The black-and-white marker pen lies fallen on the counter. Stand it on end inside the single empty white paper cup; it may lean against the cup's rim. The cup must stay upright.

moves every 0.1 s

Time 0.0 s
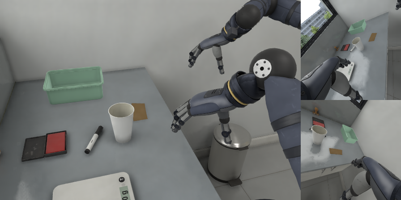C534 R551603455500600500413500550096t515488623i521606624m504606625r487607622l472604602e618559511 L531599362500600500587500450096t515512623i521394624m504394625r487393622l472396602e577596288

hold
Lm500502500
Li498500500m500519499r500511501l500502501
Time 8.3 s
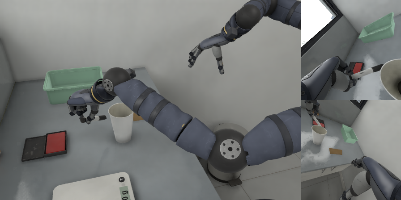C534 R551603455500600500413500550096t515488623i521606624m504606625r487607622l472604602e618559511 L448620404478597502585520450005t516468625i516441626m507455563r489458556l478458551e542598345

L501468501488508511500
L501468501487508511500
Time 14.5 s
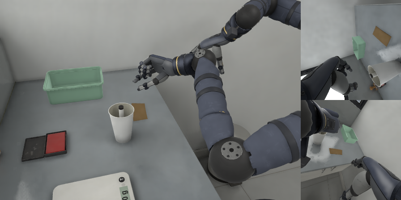C534 R551603455500600500413500550096t515488623i521606624m504606625r487607622l472604602e618559511 L491603426416546472532502405021t515478625i515428625m506456574r490460566l478461560e543600340

hold
hold
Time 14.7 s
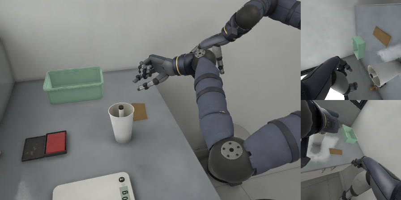C534 R551603456500600500413500550096t515488623i521606624m504606625r487607622l472604602e618559511 L491603426416546472532502405021t515478625i515428625m506456574r490460566l478461560e543600340

hold
hold
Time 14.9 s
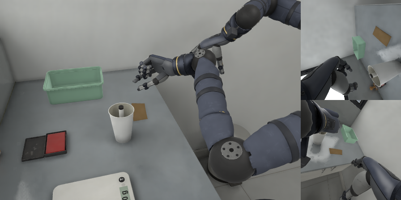C534 R551603455500600500413500550096t515488623i521606624m504606625r487607622l472604602e618559511 L491603426416546472532502405021t515478625i515428625m506456574r490460566l478461560e543600340

done
